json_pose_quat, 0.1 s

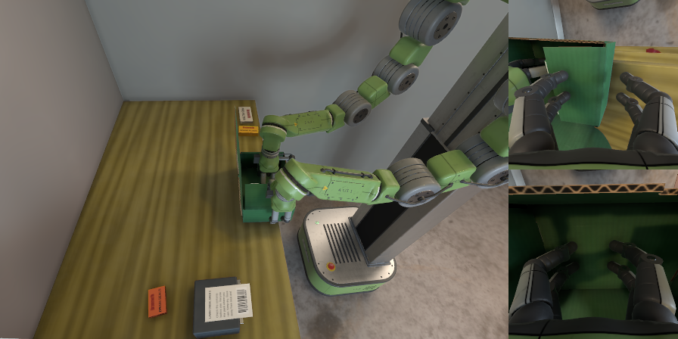R 521 -45 798, 1 1 -100, 3 100 1, 46, tips 18 -31 146, 18 31 146, -18 30 146, -18 -31 146. L 515 111 877, -1 -35 -94, 4 94 -35, 76, tips 18 47 147, 18 -45 147, -18 -46 147, -18 47 147. Base. Camera 679 528 1546, -13 -64 -76, -99 12 7
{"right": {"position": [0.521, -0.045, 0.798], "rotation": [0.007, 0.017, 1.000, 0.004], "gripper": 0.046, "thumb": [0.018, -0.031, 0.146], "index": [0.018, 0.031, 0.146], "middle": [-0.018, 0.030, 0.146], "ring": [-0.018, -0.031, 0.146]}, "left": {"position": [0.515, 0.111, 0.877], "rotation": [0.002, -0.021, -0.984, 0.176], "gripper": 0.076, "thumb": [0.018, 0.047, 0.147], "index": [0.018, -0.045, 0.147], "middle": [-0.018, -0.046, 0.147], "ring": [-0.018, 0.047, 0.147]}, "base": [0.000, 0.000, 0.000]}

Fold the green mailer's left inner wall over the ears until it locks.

{"right": {"position": [0.516, -0.049, 0.779], "rotation": [0.000, 0.021, 1.000, 0.000], "gripper": 0.031, "thumb": [0.018, -0.031, 0.147], "index": [0.018, 0.025, 0.147], "ring": [-0.018, -0.034, 0.148]}, "left": {"position": [0.517, 0.108, 0.870], "rotation": [0.001, -0.021, -0.982, 0.190], "gripper": 0.063, "thumb": [0.018, 0.038, 0.147], "index": [0.018, -0.040, 0.147], "middle": [-0.018, -0.041, 0.147], "ring": [-0.018, 0.042, 0.147]}}
